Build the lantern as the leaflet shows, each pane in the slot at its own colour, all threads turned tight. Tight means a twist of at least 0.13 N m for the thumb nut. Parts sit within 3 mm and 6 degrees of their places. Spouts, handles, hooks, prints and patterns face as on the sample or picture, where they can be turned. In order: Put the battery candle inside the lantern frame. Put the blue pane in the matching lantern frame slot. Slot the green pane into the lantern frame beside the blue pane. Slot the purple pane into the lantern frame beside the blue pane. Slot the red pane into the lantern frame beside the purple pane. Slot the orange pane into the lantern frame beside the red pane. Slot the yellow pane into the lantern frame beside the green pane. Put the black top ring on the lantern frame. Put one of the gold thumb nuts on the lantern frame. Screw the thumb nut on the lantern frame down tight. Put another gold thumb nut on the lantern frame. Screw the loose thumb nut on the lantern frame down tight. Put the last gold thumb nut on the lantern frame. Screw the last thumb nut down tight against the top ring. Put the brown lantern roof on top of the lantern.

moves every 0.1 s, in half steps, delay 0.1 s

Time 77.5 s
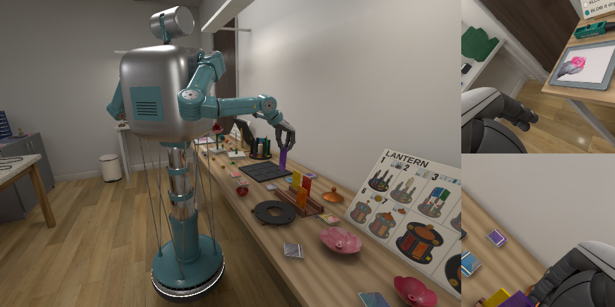C517 R556561477500600500593500537000t515539624i520553625m503552625e463510452 L372558662500600500486500401096t515512623i521394624m504394625e324527585

B511510556
B511510559
B510509554
B507507541
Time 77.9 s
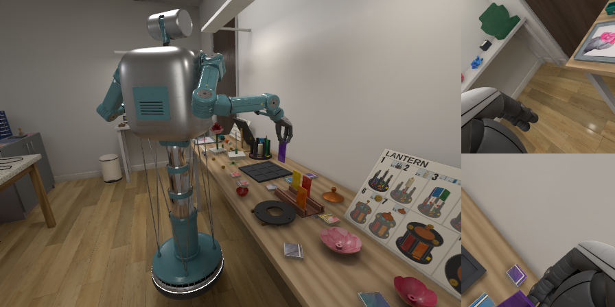C517 R561560506500600500586500552000t515539624i520553625m503552625e473510465 L349558659500600500503500400096t515512623i521394624m504394625e315527574

B504504523
hold
hold
hold
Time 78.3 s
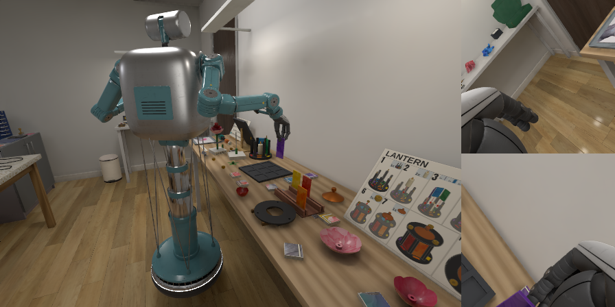C517 R562560516500600500582500557000t515539624i520553625m503552625e478510472 L341558656500600500509500400096t515512623i521394624m504394625e311527568

hold
hold
R496484513500494500500e503506504
R495470529500486500500e508518511
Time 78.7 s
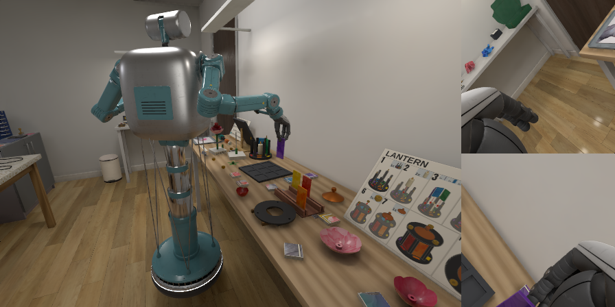C517 R562560516500600500582500557000t515539624i520553625m503552625e477510472 L341558656500600500509500400096t515512623i521394624m504394625e311527568

R489472558500474500500e520536523
R484482588500462502500e536534522
R481488608500452502500
R479490617502448500500
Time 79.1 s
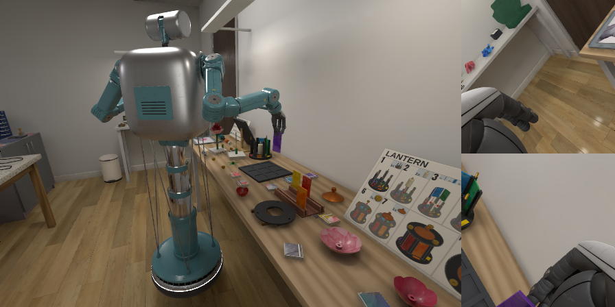C517 R559555530500600500568500573000t515539624i520553625m503552625e481516475 L341558656500600500509500400096t515512623i521394624m504394625e311527568

R475492620502446500500e572526533
R475490622502446502500e579534548
R478490623502446502500e591522550
R477490621502446502500e599506551
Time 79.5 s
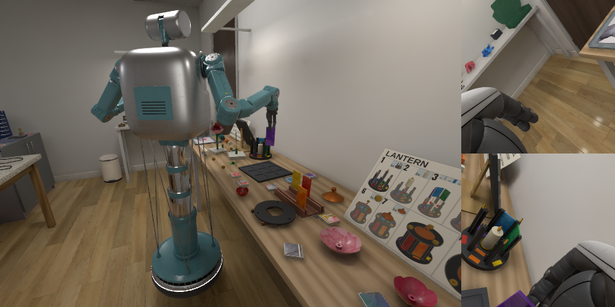C517 R554553555499600501535500594000t515539624i520553625m503552625e497520481 L341558656500600500509500400096t515512623i521394624m504394625e311527568

R477490619502446502500t500516494i500492497e601500558
R477490619502446500500
R475490622502446500500
R475490622502446500500
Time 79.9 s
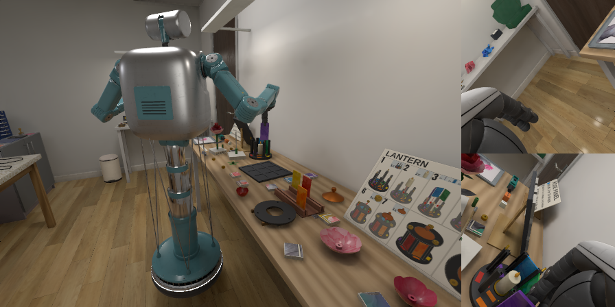C517 R549551581499600501496499600000t515539624i521553625m503552625e518520494 L341558656500600500509500400096t515512623i521394624m504394625e311527568

R475490622502446502500
R477490619504446501500
R478490615504448501500
R479490609504452499500e546476618
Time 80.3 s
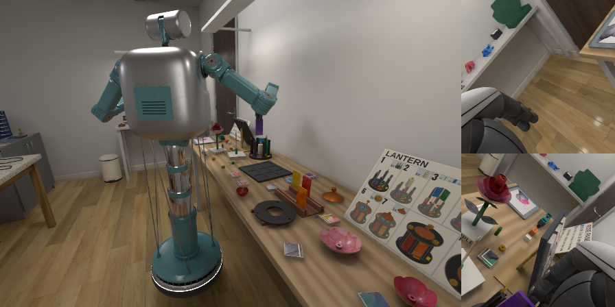C517 R544549606498600501457498590000t515539624i521553625m503552625e537515515 L341558656500600500509500400096t515512623i521394624m504394625e311527568

R482502600504456499500e521494618
R483520592504460501500
R486534565502472502500
R491542532502486500500
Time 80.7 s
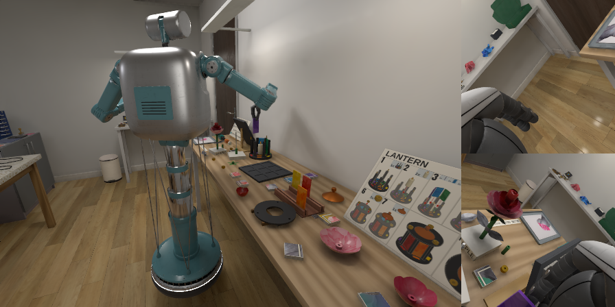C517 R541552626497600502432497573000t515539624i521553625m503552625e543513539 L341558656500600500509500400096t515512623i521394624m504394625e311527568

R495532509
R498514500
hold
hold
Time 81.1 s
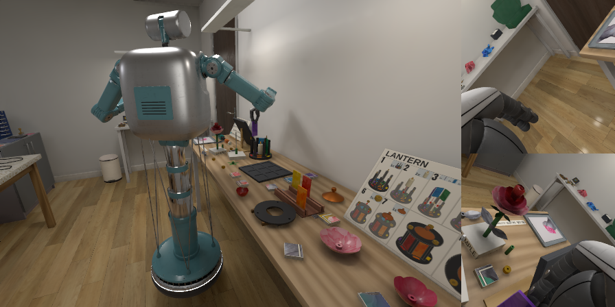C517 R540557628497600502429497571000t515539624i521553625m503552625e541515545 L341558656500600500509500400096t515512623i521394624m504394625e311527568

R500508502502494500500
R502518502502488502500
R500520500502484502500
R500518500500486502500
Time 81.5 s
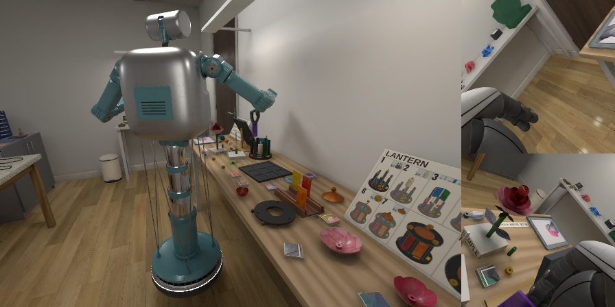C517 R540559628497600503426495567000t515539624i521553625m503552625e541516546 L341558656500600500509500400096t515512623i521394624m504394625e311527568

R500510500500492502500
hold
hold
hold
hold
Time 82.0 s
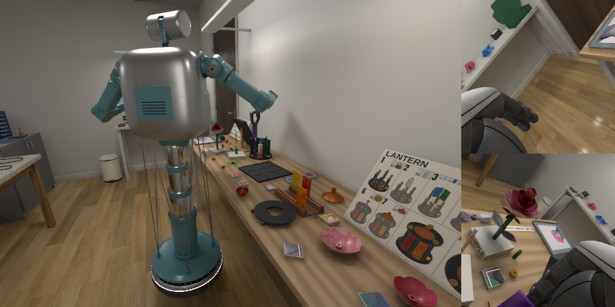C517 R540561628495600503422494563000t515539624i521553625m503552625e540516548 L341558656500600500509500400096t515512623i521394624m504394625e311527568

hold
R500502500
R500506500
R500508500
R500510500
R500510500
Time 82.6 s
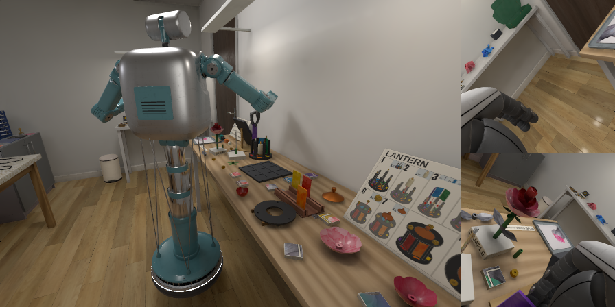C517 R540562628495600503422495563000t515539624i521553625m503552625e540516548 L341558656500600500509500400096t515512623i521394624m504394625e311527568

R500508500
hold
R500502500
hold
hold
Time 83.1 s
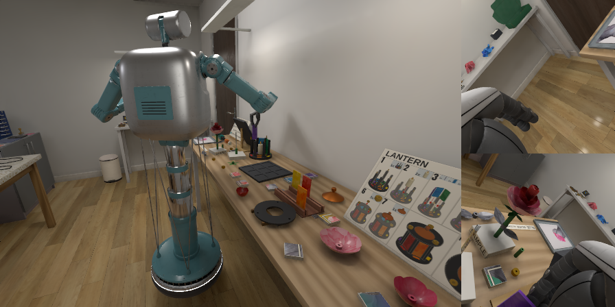C517 R540564628496600503422495563000t515539624i521553625m503552625e539517548 L341558656500600500509500400096t515512623i521394624m504394625e311527568

R500520500
R500540500
R500554500
R500556500
